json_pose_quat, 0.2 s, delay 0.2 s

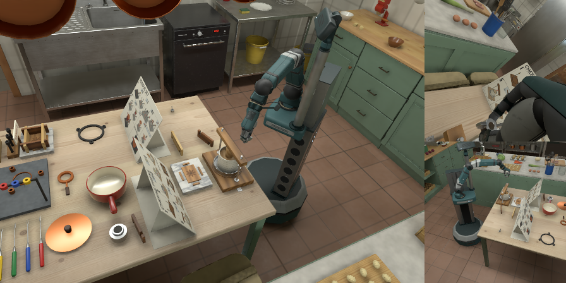R 53 656 316, 0 0 -100, 1 100 0, 8, tips 16 31 124, 15 62 125, 7 45 62. Base. Camera -287 1611 1201, 35 -65 -68, -84 -54 8
{"arm": {"position": [0.053, 0.656, 0.316], "rotation": [0.001, 0.005, 1.000, 0.001], "gripper": 0.008, "thumb": [0.016, 0.031, 0.124], "index": [0.015, 0.062, 0.125], "middle": [0.007, 0.045, 0.062]}, "base": [0.000, 0.000, 0.000]}

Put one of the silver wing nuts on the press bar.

{"arm": {"position": [0.054, 0.659, 0.264], "rotation": [0.001, 0.004, 1.000, 0.000], "gripper": 0.000, "thumb": [0.016, 0.040, 0.122], "index": [0.016, 0.054, 0.123]}, "base": [0.000, 0.000, -0.001]}
